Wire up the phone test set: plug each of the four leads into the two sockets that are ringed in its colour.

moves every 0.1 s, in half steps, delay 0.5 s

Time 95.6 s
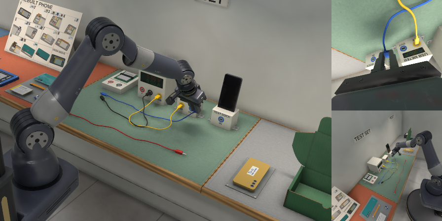C531 R549708610531587539422500563016e467613551

hold
hold
R488514508
R476528518
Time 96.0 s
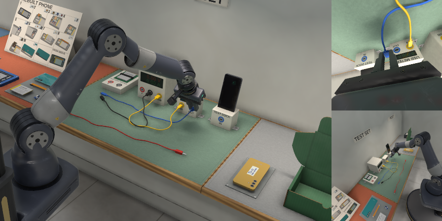C531 R548708615527586542416500554016e468615553

R473532521
R477528520501500499500
R487520521
R497510519
R504502514
R506500511
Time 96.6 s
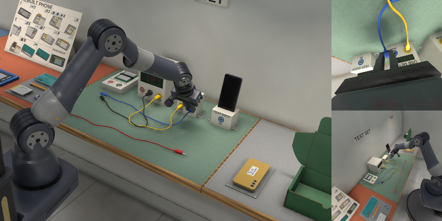C531 R545713617527587542416500554016e468615554

R506498511
R508498512
R509500516
R512500519
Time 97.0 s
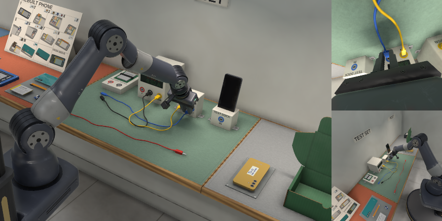C531 R543717622528586543416500554016e468618558

R513500522
R513500522
R514500523
R514500520
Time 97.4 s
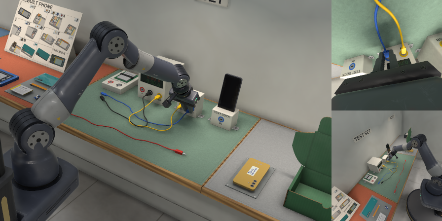C531 R544717624527587542416500554016e469619559

R506500511
R501500501
R499500499
R497498497
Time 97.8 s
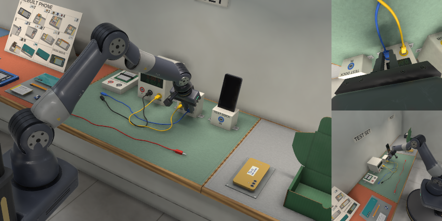C531 R545717624526588541416500554016e470620560

R497498497
hold
hold
R497498497500500500514
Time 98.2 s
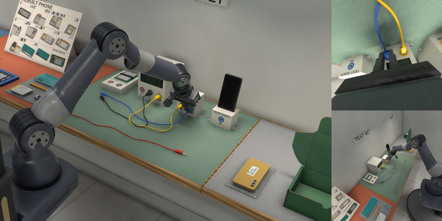C531 R544717624527586542416500554016e469619559

hold
hold
hold
hold
hold
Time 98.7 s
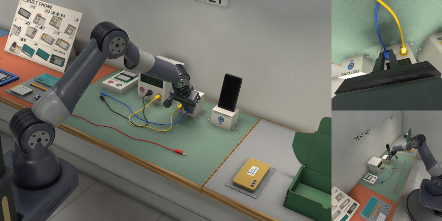C531 R544717624528586543416500554016e469619559

R488476489
R475452480500498500500
R453436480500490500500
R430438489501480501500
R414456507503474500500
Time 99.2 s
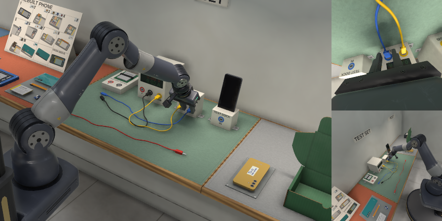C531 R544717624528586543416500554030e469619559

R405474523503472500500
R404490535503470500500
R403496540503466500500
R405498541503464500500
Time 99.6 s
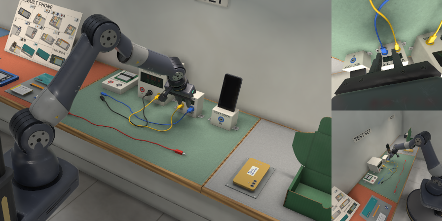C531 R534705621524586545412500547030e460610553

R403500540504464501500
R405500541504464501500
R406498540503464500500
R406498540501464501500
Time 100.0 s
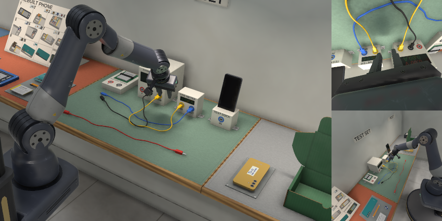C531 R516702627515585551404500529030e453605552

R406498540504464501500
R406500540504464501500
R406500540504466501500
R402504541503468500500
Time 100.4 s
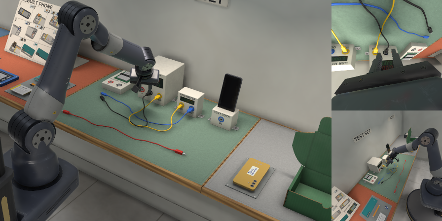C531 R492702637499584555400500498030e446603555

R407510538503470500500
R418528535501474501500
R436544526501480501500
R463546515503486500500
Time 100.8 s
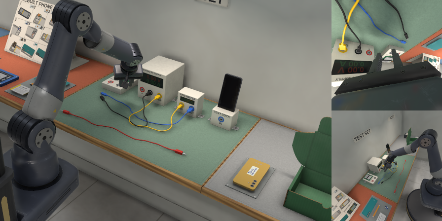C531 R471702647483582555404500471030e441603559

R486538504
R497522500501498501500
hold
hold
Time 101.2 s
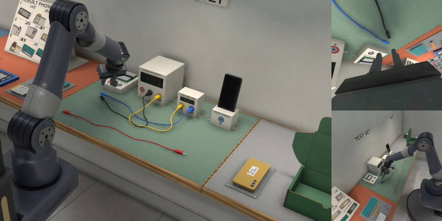C531 R455706654474582551411500455030e438605564

R500498497
hold
hold
hold
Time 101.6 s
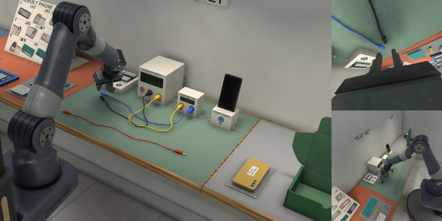C531 R451713655471581551413500450030e439608569

hold
hold
R501500499
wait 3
R500518497
R499536499
R499542499499500501500
R499540499
R500532497
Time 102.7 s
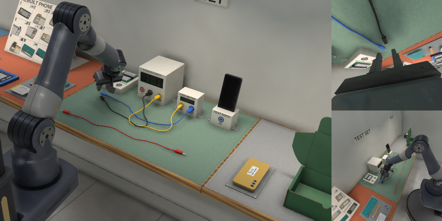C531 R451713655471581551413500450030e439608569

R500524497
R501510499
hold
hold
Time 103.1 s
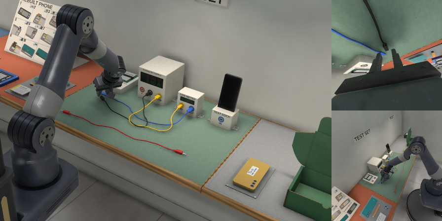C531 R451721655471581551413500450030e441611573

R500500500500500500470
hold
R499500499
hold
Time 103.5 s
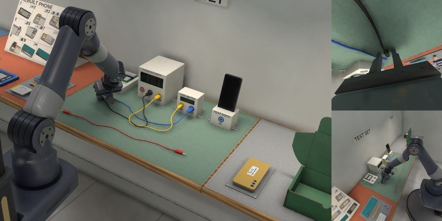C531 R451725655470581551413499450030e443614575

hold
hold
hold
hold
R501478499498498496500
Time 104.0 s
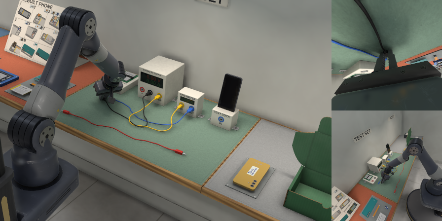C531 R451725655471581551413500450011e443614576

R501458499498494490500
R503456500495488482500
R504466501493482475500
R506470502493478472500
R506474502491478471500
R507476504491480471500
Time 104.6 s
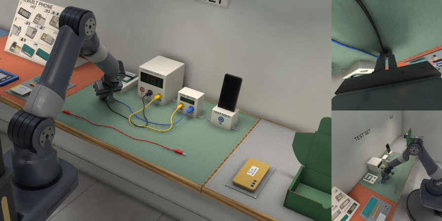C531 R451722655472582550414501449011e441611573

R506476502491480471500
R506476502491480471500
R504478504493478469500
R507480504493478472500
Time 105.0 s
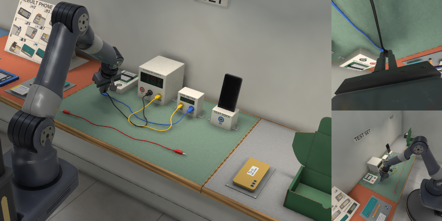C531 R452716656480588543422512439011e437609571

R507480504491480471500
R507480504491480471500
R506482502491480471500
R509484502493480472500
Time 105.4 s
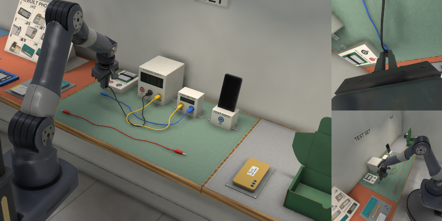C531 R454710657496594534439524425011e432607571

R509484502493480472500
R507486504493478469500
R509488505493478469500
R510490504491480471500
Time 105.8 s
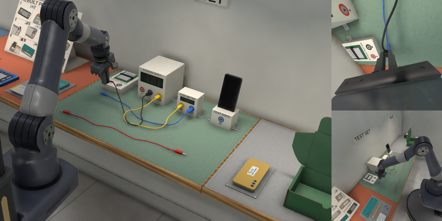C531 R455707658510595529456530416011e429606571

R511492502491480471500
R509494502491480471500
R509494502491480471500
R509494502493480472500
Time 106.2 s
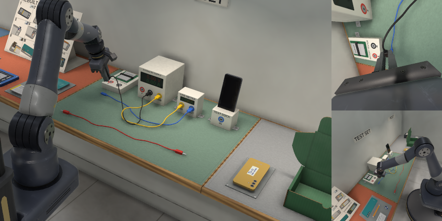C531 R457703659529592526480532408011e425606572

R510496501493478472500
R509498502491478471500
R509500502493480469500
R510502501493480469500
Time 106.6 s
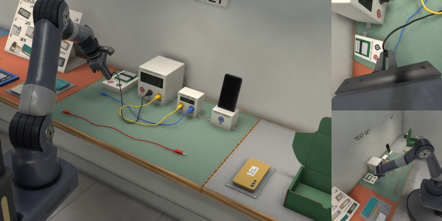C531 R459702660545586525501528404011e422607573

R510504501493480472500
R510508501493480472500
R510512501493480472500
R507520501495484479500
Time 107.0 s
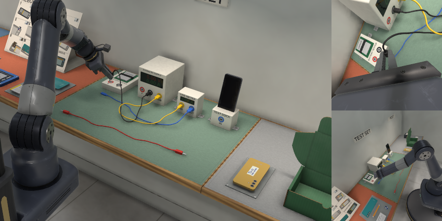C531 R461701661556578528520520404011e420607574

R506524500496490486500
R504516498
hold
R500498497500500500500
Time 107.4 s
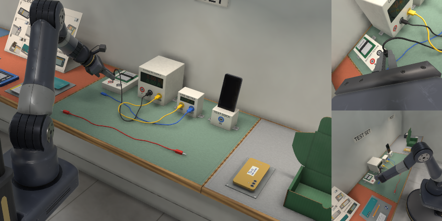C531 R463703662569564534540506409011e418610578

hold
hold
hold
R507500522
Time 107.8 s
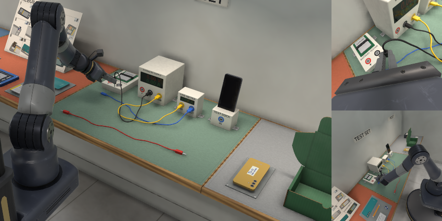C531 R464707662572558537546500411011e418612580

R513502549
R515504559
R513502552
R509508538
R505514521
